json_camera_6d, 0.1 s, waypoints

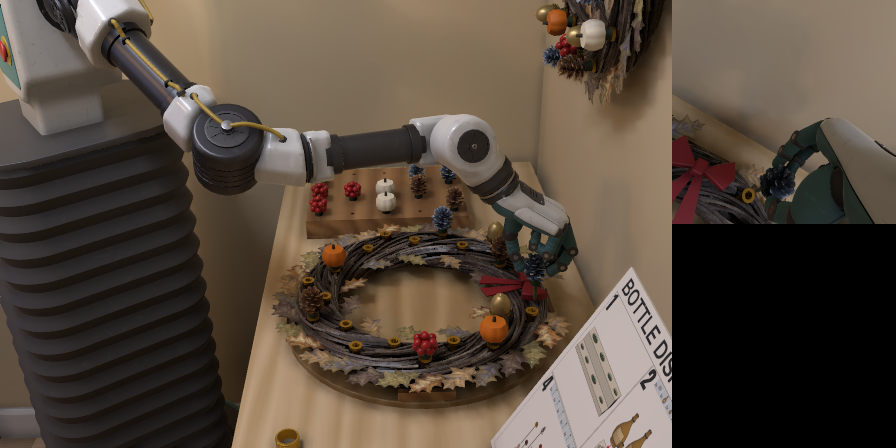R 287 57 1157, 6 88 47, 99 0 -14, 27, tips 15 26 124, 24 68 125, 6 68 125, -10 43 56, -22 42 51. Base. Camera 721, -6 -88 -47
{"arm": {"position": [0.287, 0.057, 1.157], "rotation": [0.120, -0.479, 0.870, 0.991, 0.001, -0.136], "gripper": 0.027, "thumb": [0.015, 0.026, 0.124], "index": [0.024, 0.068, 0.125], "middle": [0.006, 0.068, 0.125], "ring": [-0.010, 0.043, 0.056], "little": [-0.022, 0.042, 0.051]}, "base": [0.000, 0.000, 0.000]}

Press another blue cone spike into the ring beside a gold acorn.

{"arm": {"position": [0.286, 0.077, 1.168], "rotation": [0.117, -0.479, 0.870, 0.991, 0.006, -0.131], "gripper": 0.013, "thumb": [0.016, 0.043, 0.119], "index": [0.023, 0.059, 0.123], "middle": [0.006, 0.061, 0.122], "ring": [-0.010, 0.042, 0.056], "little": [-0.022, 0.042, 0.051]}, "base": [0.000, 0.000, 0.000]}
